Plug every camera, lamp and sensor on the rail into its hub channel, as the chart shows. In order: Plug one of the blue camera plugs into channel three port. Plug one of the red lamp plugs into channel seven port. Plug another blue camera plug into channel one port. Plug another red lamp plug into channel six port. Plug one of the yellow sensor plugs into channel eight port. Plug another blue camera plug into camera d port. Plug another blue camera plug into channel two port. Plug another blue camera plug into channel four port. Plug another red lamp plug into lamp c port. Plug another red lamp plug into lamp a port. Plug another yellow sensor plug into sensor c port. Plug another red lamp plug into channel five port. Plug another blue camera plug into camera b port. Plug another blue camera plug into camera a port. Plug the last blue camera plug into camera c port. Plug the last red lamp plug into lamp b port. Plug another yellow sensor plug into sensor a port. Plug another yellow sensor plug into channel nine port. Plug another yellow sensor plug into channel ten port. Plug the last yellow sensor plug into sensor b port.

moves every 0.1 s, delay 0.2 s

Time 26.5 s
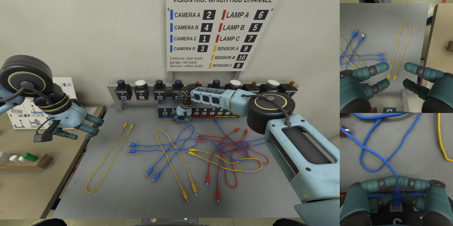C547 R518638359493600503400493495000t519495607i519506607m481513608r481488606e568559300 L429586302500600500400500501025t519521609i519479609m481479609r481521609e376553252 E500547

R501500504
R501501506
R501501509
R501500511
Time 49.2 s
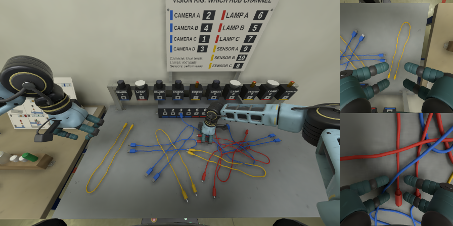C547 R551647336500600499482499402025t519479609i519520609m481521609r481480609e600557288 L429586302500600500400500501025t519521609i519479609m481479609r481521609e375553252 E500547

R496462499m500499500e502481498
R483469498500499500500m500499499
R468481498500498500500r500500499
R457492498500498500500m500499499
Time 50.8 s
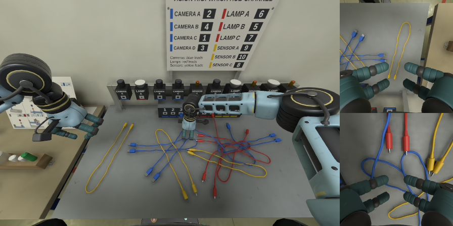C547 R524637335500600500487500401025t519479610i519520609m481521609r481479609e584553296 L429585301500600500400500501025t519521609i519479609m481479609r481521609e376553252 E500547

R502519499
R507510500
R513504502
R521502504
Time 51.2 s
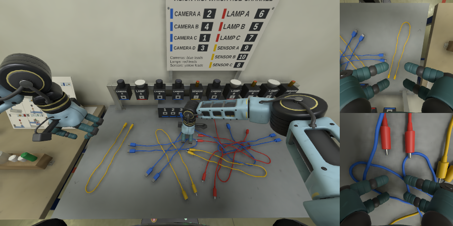C547 R525645335500600500487500401025t519479610i519520609m481521609r481479609e583557296 L429585301500600500400500501025t519521609i519479609m481479609r481521609e376553252 E500547

R527501506
R532501504
R534501500e520495491
R534501496m500500501
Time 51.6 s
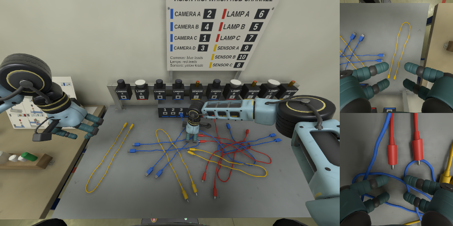C547 R533646337500600500487500401025t519479610i519520609m481520609r481479609e588557294 L429585301500600500400500501025t519521609i519479609m481479609r481521609e376553252 E500547

R534502495t500500499i500501501
R534502495
R533502496
R528502496m500501501
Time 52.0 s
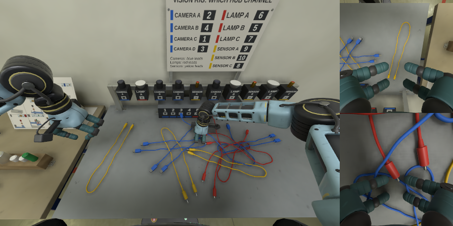C547 R545647336500600501487501401025t519480609i519520609m481520609r481479609e596556290 L429586302500600500400500501025t519521609i519479609m481479609r481521609e376553252 E500547

R522502497
Rm500502501
hold
R502504499t500500501i500500502
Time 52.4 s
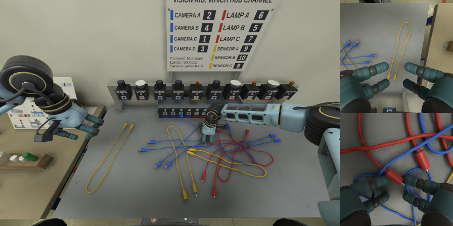C547 R552647335500600500487500401025t519479608i519521609m481520609r481479609e601556287 L429586302500600500400500501025t519521609i519479609m481479609r481521609e376553252 E500547

R500506499
R499506499
hold
R500506499i500501502m500503502
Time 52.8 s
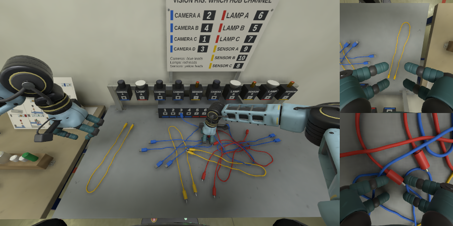C547 R552647336501600500487501401025t519480609i519520609m481520608r481479609e600556288 L429586302500600500400500501025t519521609i519479609m481479609r481521609e376553252 E500547

hold
hold
hold
Rt500499502i500501503
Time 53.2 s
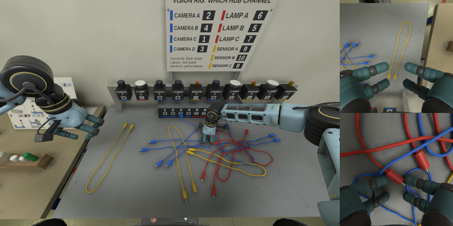C547 R552647336501600500487501401025t519480608i519521608m481520609r481479609e600556288 L429586302500600500400500501025t519521609i519479609m481479609r481521609e376553252 E500547

hold
Rm500503502
R500504499
R500498499
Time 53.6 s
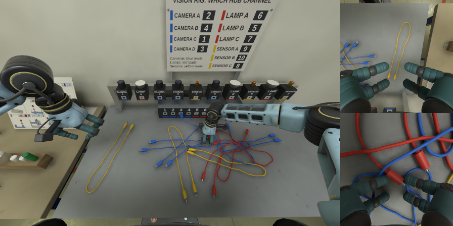C547 R552647336501600500487501401025t519480609i519521609m481520609r481479609e600556288 L429586302500600500400500501025t519521609i519479609m481479609r481521609e376553252 E500547

R500489499
R500477499m500503502
R500468498i500499500
R500465498i500499498m500499499
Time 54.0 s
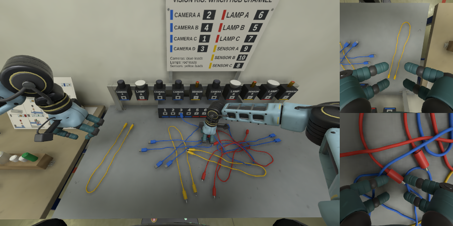C547 R552643335500600500487500401026t519479610i519522611m481522610r481479609e601555286 L429586302500600500400500501025t519521609i519479609m481479609r481521609e375553251 E500547

R500469499
R500478499t500500499
R500486500m500498499
hold
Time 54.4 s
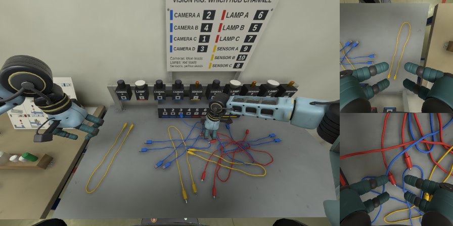C547 R552633335500600501487501401025t519479610i519520609m481522610r481479609e603550285 L429586302500600500400500501025t519521609i519479609m481479609r481521609e375553252 E500547

R500497499
hold
R500499499
hold
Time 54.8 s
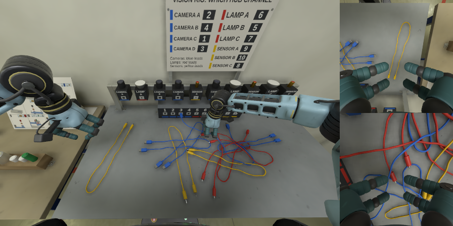C547 R551631335500600500487500401025t519479609i519520609m481520609r481479609e603550284 L429586301500600500400500501025t519521609i519479609m481479609r481521609e375553252 E500547

hold
R489494496500498500500
R476487491500497500500e488490508
R457480486500495500500e479488514
R443478482500493500500e471487518
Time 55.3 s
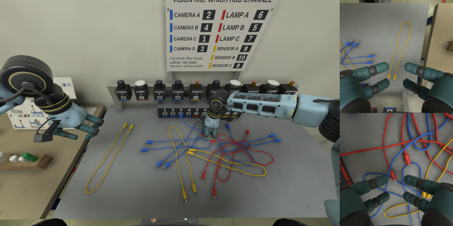C547 R548629334500600500489500401025t519479609i519520609m481520609r481479609e602548285 L429586301500600500400500501025t519521609i519479609m481479609r481521609e375553251 E500547

R433480479500492500500
R430485478500491500500
R433486478499492500500
R439486480499493501500
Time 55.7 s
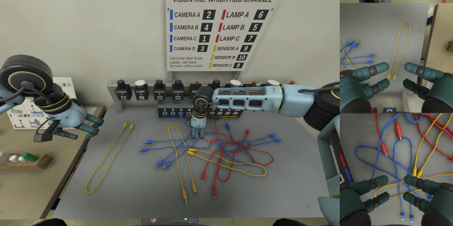C547 R526622328501600501498501400025t519479609i519520609m481520609r481479609e590544293 L429586301500600500400500501025t519521609i519479609m481479609r481521609e375553252 E500547

R454488484500494501500
R470492489500496501500
R485495494
hold
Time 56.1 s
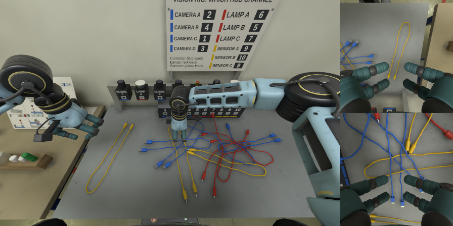C547 R508618322501600500505500400025t519479609i519520609m481520609r481479609e577543297 L429586301500600500400500501025t519521609i519479609m481479609r481521609e376553252 E500547

hold
hold
hold
B500501500
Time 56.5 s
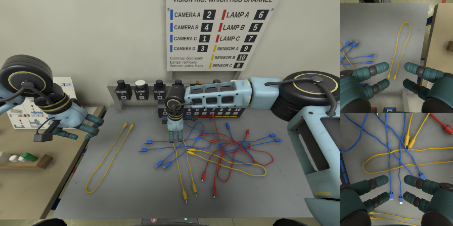C547 R506617321501600500506500400025t519479609i519520609m481520609r481479609e576543297 L429586301500600500400500501025t519521609i519479609m481479609r481521609e376553252 E500547

B502508500
B505521500
B508535500
B509543500
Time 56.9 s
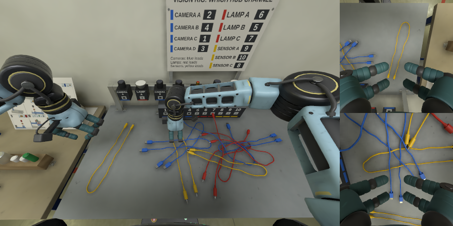C547 R505617322500600500506500400025t519479609i519520609m481520609r481479609e574543298 L428585302499600500400499501025t519521609i519479609m481479609r481521609e373553252 E500547

B510544500
B509539500
B506528500
B503513500
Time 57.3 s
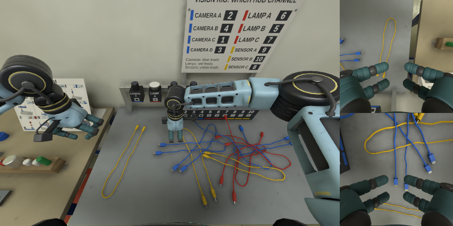C547 R507617321501600500506500400025t519479609i519520609m481520609r481479609e578543297 L430587301501600500400501501025t519521609i519479609m481479609r481521609e378553251 E500547

hold
hold
hold
hold
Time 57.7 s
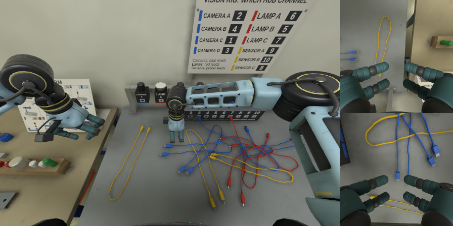C547 R507617321500600500506500400025t519479609i519520609m481520609r481479609e576543297 L430586301500600500400500501025t519521609i519479609m481479609r481521609e375553252 E500547

hold
hold
hold
hold
